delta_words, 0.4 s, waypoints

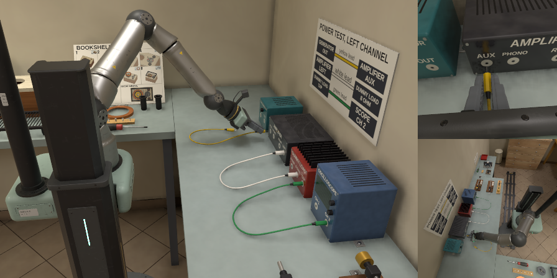R 195 631 1270, 80 60 10, 12 0 -99, 11. Camera 681, 0 47 88, 100 0 0

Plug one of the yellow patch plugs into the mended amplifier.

R right 15 away 2 close 11
